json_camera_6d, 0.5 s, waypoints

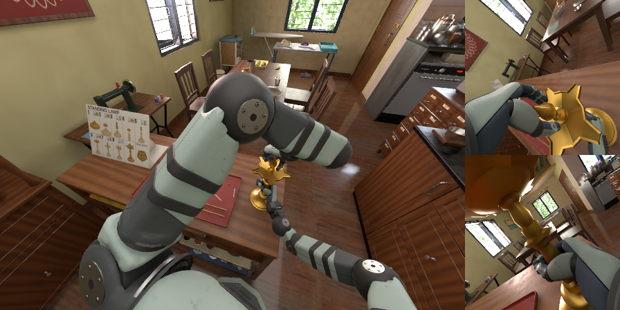R 119 122 705, -74 -47 48, 68 -55 49, 0, tips 12 40 102, 17 43 106, 4 37 103, -10 38 102. L 147 30 568, -1 69 72, 56 60 -57, 42, tips 12 -12 105, 20 -67 105, 5 -67 105, -9 -34 55. Base. Head 33 46. Camera 1548, 0 -69 -72
{"right": {"position": [0.119, 0.122, 0.705], "rotation": [-0.030, -0.690, -0.723, 0.676, -0.547, 0.494], "gripper": 0.000, "thumb": [0.012, 0.040, 0.102], "index": [0.017, 0.043, 0.106], "middle": [0.004, 0.037, 0.103], "ring": [-0.010, 0.038, 0.102]}, "left": {"position": [0.147, 0.030, 0.568], "rotation": [0.826, -0.404, 0.392, 0.563, 0.601, -0.567], "gripper": 0.042, "thumb": [0.012, -0.012, 0.105], "index": [0.020, -0.067, 0.105], "middle": [0.005, -0.067, 0.105], "ring": [-0.009, -0.034, 0.055]}, "base": [0.000, 0.000, 0.000], "head": [0.570, 0.803]}

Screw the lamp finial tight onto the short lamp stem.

{"right": {"position": [0.119, 0.122, 0.705], "rotation": [-0.031, -0.690, -0.723, 0.675, -0.548, 0.494], "gripper": 0.000, "thumb": [0.015, 0.053, 0.095], "index": [0.016, 0.029, 0.099], "middle": [0.004, 0.035, 0.102], "ring": [-0.010, 0.038, 0.102]}, "left": {"position": [0.147, 0.030, 0.568], "rotation": [0.828, -0.403, 0.391, 0.561, 0.601, -0.569], "gripper": 0.024, "thumb": [0.013, -0.021, 0.105], "index": [0.020, -0.057, 0.105], "middle": [0.005, -0.057, 0.105], "ring": [-0.009, -0.034, 0.054]}, "base": [0.000, 0.000, 0.000], "head": [0.569, 0.803]}
